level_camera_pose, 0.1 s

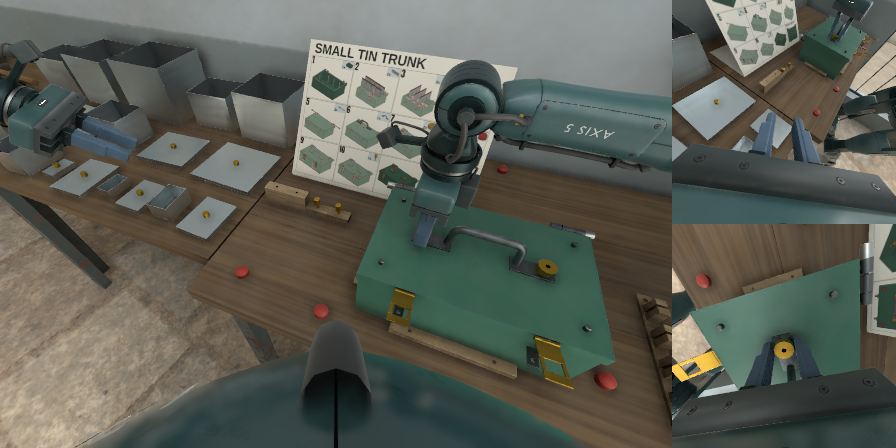R 137 356 307, 0 100 -1, 42 1 91, 29. L -352 289 430, 82 57 8, 9 0 -100, 24. Base. Head 0 48. Camera 1286, 0 74 67, 100 0 0
R534589327500600499542501591029 L412572357582557508509500400024 B500500500 E500500

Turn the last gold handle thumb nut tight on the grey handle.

R534589327500600499495501600029
